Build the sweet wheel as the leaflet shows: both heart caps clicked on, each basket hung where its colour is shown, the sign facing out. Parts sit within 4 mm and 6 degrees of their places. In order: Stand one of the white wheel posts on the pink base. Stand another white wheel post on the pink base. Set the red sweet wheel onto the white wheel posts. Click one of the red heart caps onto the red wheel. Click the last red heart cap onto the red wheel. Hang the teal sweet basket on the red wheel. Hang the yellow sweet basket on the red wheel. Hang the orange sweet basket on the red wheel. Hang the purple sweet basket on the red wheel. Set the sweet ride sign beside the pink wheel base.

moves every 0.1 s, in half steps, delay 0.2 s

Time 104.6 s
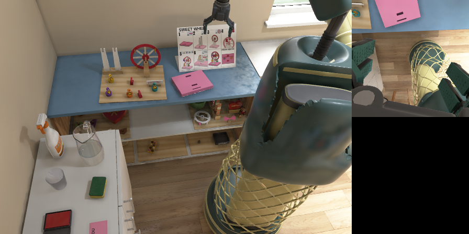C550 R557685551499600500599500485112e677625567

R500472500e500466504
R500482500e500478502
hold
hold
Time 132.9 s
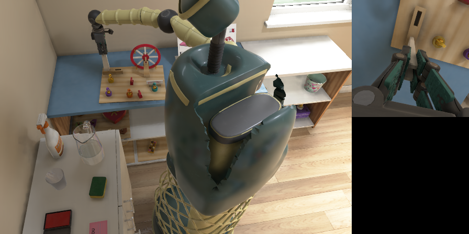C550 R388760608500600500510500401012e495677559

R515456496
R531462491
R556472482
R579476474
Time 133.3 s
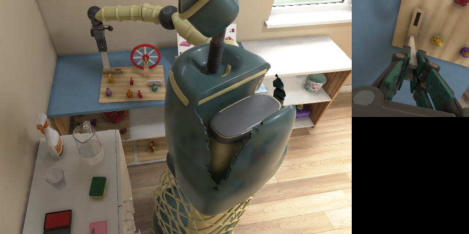C550 R391753607500600500510500401012e502670563

R594478470
R598480468
R598486466
R600490469
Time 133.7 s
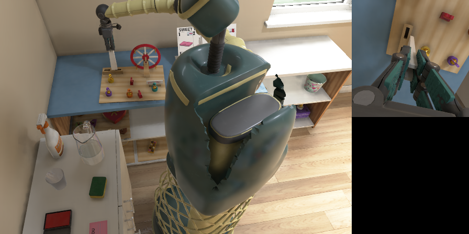C550 R408747602499600501511501401012e525658575

R602496469
R602498469
R602498471
R600496473
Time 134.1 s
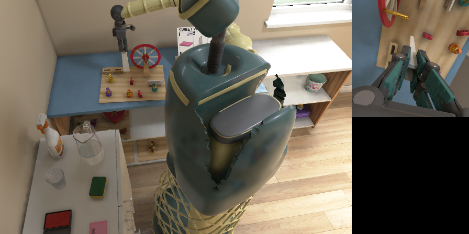C550 R430746595500600501511501401012e547650582

R601496479498498498500
R604498487498494498500
R605498497498492500500
R606498503498490500500
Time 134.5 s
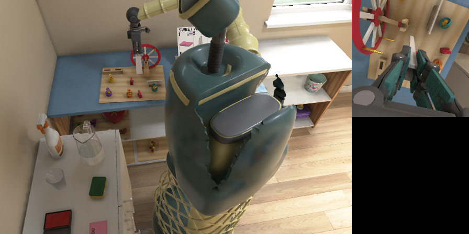C550 R452745590500600501512501401012e569646584

R602498507500486498500
R602498509500484498500
R603500511500484498500
R605498513498486498500
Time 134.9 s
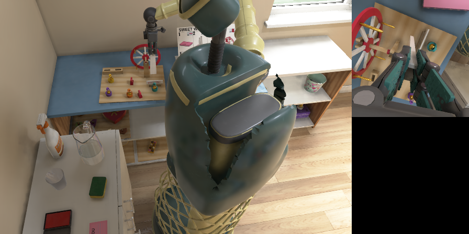C550 R475745591499600501521501402012e591645583

R603500513498486498500
R605502513500486500500e603520477
R605504513500488500500e608522471
R601510511500490498500e594522470
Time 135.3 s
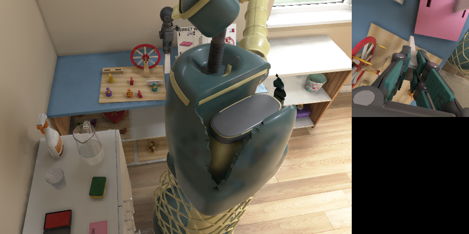C550 R498745594499600501532501405012e615648579

R591514510500492498500
R583516511500494498500
R566516507
R546518505
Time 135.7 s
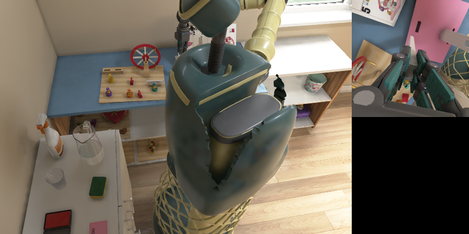C550 R520747597499600501539501408012e634652572

R522512502500498500500
R504506500
R498502498
R498500498
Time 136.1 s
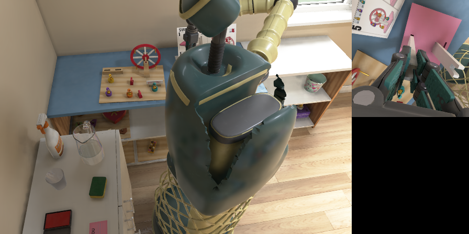C550 R529750598499600501540501408012e640655569

hold
hold
R496500500
hold
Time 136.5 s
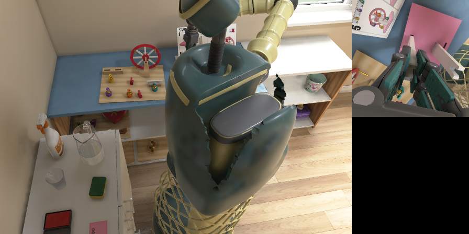C550 R528751598499600501540501408012e640655569

R498508500500500498500
R500516500500502498500
R500518500
R500512500500500500500
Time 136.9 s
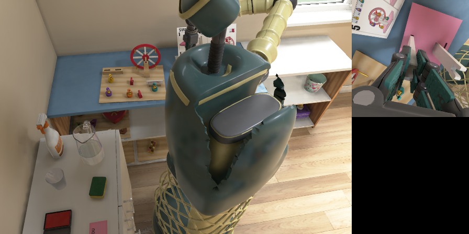C550 R528753598500600501540501408012e638655570

R500510498
R500514498
R500518500
R498520500
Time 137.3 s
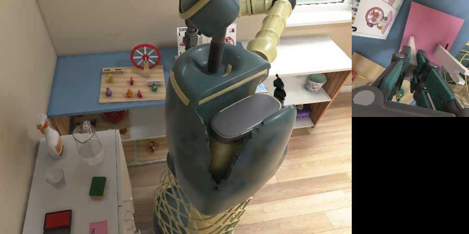C550 R528756598500600501540500408012e637656571

R498518500
R500514498
R500510498
hold
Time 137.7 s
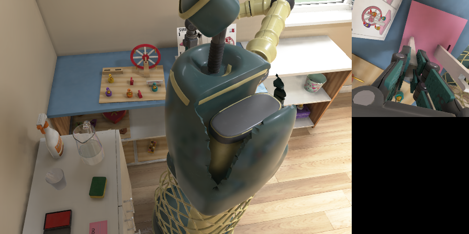C550 R528760598500600500540500408012e636657571

R500502500
hold
hold
R498500498500500500517
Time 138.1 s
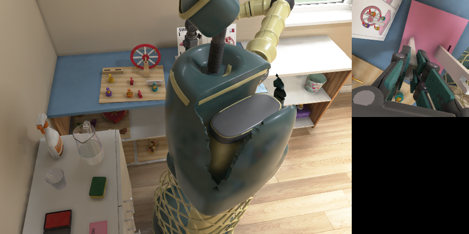C550 R528761598500600500540500408012e637657571

R498496498
R498476500
R498454500
R496442498500502498500
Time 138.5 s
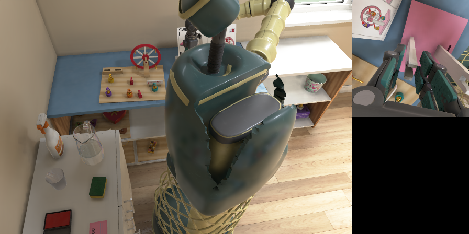C550 R528759598500600500540500408029e637656571

R488440501500504498500e504486496
R465442510500508500500
R440450518500514500500
R417460523500516500500
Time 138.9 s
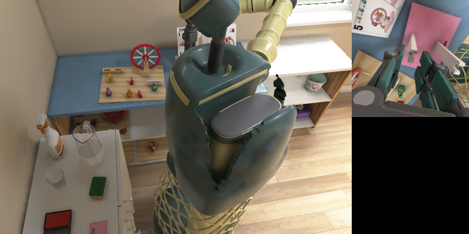C550 R525746599500600501536501407029e636653571

R404470528500516500500
R400480527500514500500
R402486528500512500500
R402488528500512500500
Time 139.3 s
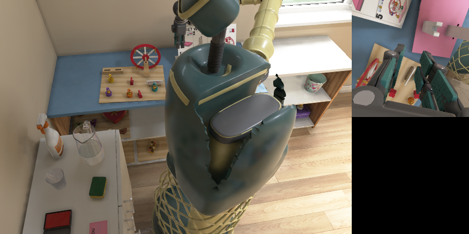C550 R505739605501600500525500403029e617646578

R400486529502512502500
R398488527502510502500
R398490527502508502500e402506516
R402500528502508500500
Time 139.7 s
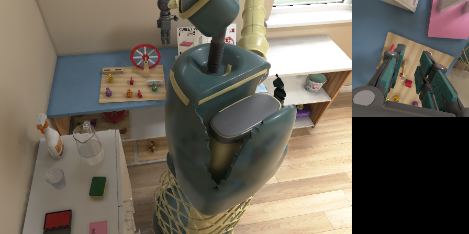C550 R483737611500600499517499401029e595644582

R406512528502506500500
R413520527502504502500
R425524520502504502500
R452526513
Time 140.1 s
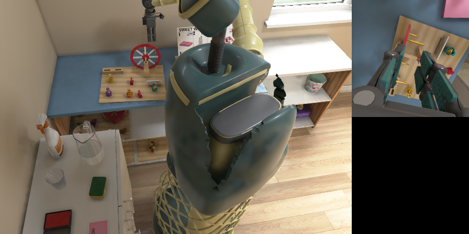C550 R462738617500600499512499401029e573647584

R475528507
R491520505
R500510502
hold
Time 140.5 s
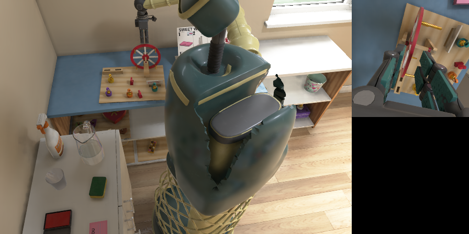C550 R455744619500600500511500401029e565650584

hold
hold
R502500500
hold
hold
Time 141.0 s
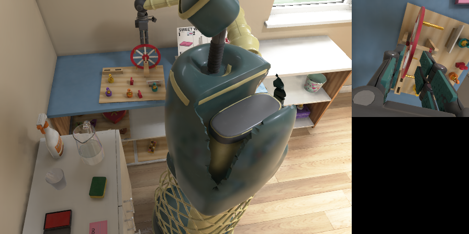C550 R455744619500600500511500401029e565650585

R500512498500502500500
R500526498500502500496
R500534498
R498534498500500500497
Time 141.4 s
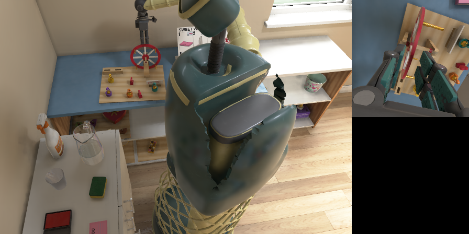C550 R455746619500600500510500401029e565652585

R500530498
R500522498
R498512500
R498506500
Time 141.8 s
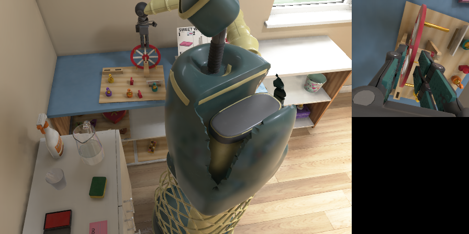C550 R456753619500600500510500401024e564655585

R498502498
R498500498500500500476
R498498498
hold
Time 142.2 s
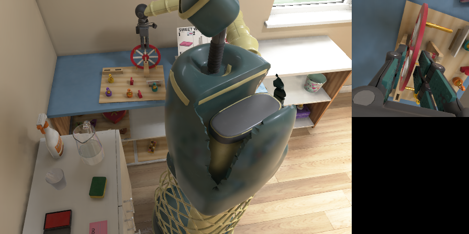C550 R455755619500600500510500401023e563655585

R500500500
R500496500
R500476498
R502454498
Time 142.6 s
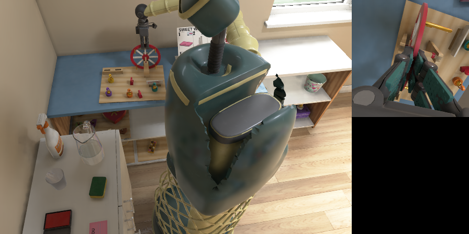C550 R455755619500600500510500401005e564655585

R509434495
R519424490
R536420480
R552424469
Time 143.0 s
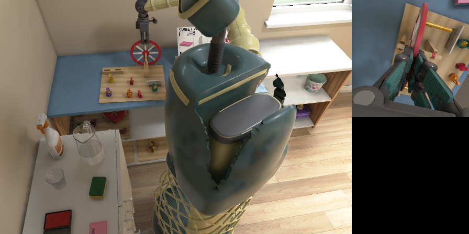C550 R457742618500600500510500401005e568648584

R566432463
R573442458
R578456450
R577466442
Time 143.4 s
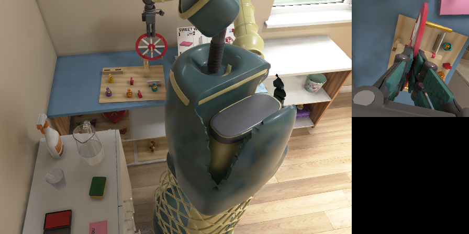C550 R471727610499600501510501401005e585639582

R575474436498498498500e584492485
R576480432498496498500
R578486432498494500500
R580486434498490500500
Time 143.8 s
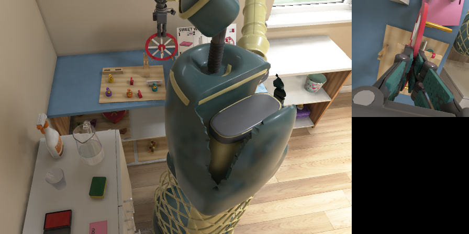C550 R488721597500600501512501401005e604636579

R586488451498480498500
R590492471498472498500
R593506492498472498500
R593518510498474498500
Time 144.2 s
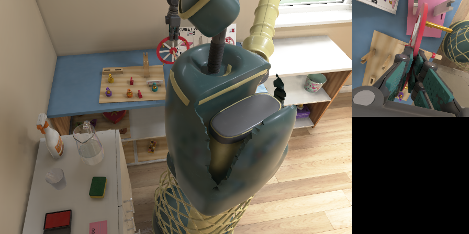C550 R507718586499600501525501403005e625638572

R586528521498482498500
R576536526500490498500
R556534522
R537526514500498498500e529528489
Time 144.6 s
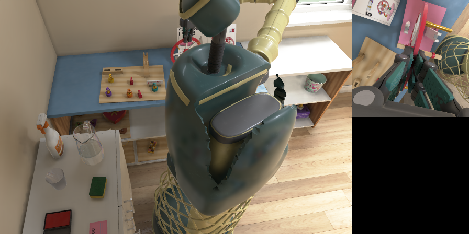C550 R526723591500600501539501408005e642646566

R517516508
R504508502
R500504500
hold
